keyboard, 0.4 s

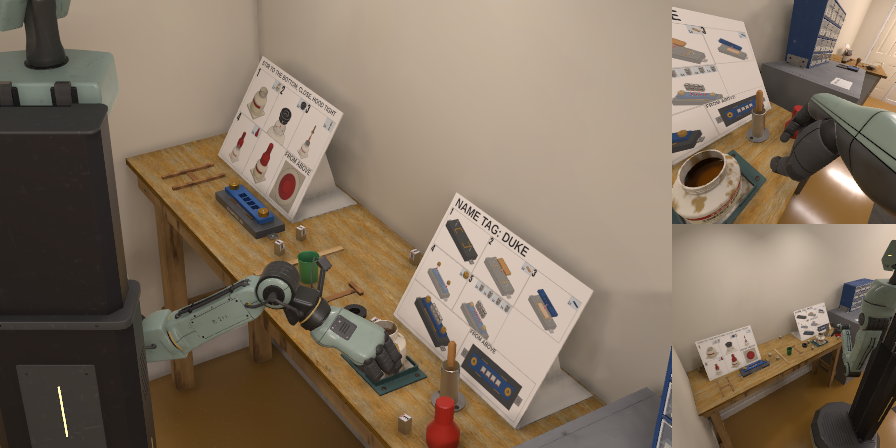R 85 1267 1593, 39 88 27, 75 -13 -64, 17, tips 19 31 149, 21 81 150, 8 52 90, -13 48 80. Base. Camera 1366, 0 52 86, 100 0 0

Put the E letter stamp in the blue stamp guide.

> d27 f29 s66 i2 e8 l2
